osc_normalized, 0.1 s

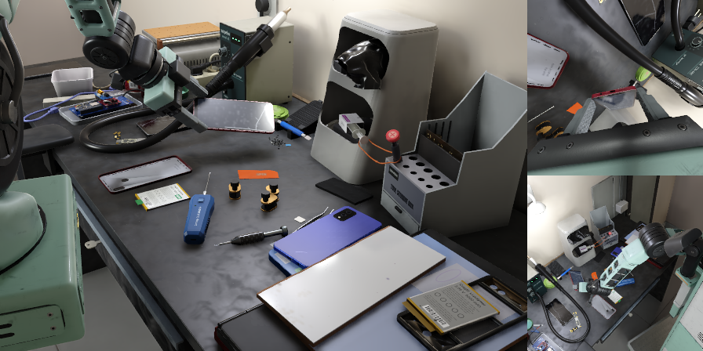R 532 466 94, 67 22 -71, 23 85 47, 74. Camera 339 -527 493, 27 84 -47, 95 -31 0

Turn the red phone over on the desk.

[0.025, -0.006, 0.063, 0.193, 0.049, -0.195, -0.22]
